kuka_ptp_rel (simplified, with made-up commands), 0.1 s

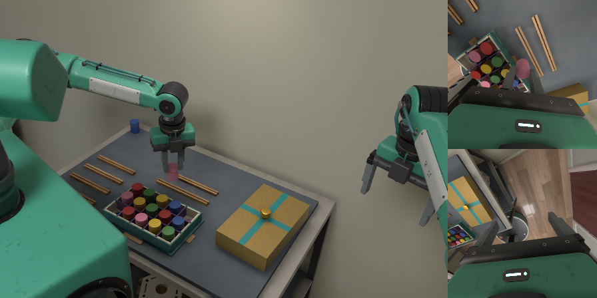R joints 102 46 -86 85 -82 103 -139, 647 -301 315, 0 0 -100, 0 -100 0, 110. L joints 95 51 -102 108 90 -82 -60, 559 251 131, 0 1 -100, 89 -45 0, 30. Torso joints 615. Base. Camera -39 -472 858, 61 55 -58, 70 -72 5

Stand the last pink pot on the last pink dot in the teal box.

L: PTP_REL {A1 -0.55, A2 -1.92, A3 0.63, A4 1.08, A5 0.08, A6 0.18, A7 1.89}
L: GRIP(20.4)
